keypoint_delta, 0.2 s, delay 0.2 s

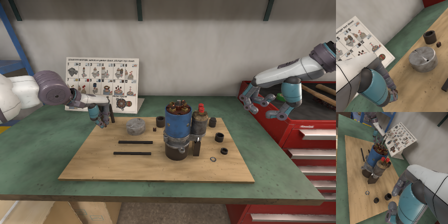R 268 228 360, 1 100 1, -72 0 69, 7, tips 24 39 134, 26 78 136, 9 54 93. L -283 382 543, 3 100 9, -40 10 -91, 0, tips 21 -42 154, 25 -65 155, 9 -54 84. Base. Camera 435, 0 52 86, 100 0 0

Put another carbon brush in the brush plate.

R501500500t500500500i500500500m500500500 L564442470502499499503499498t501492498i500503498m500500500 B500500500
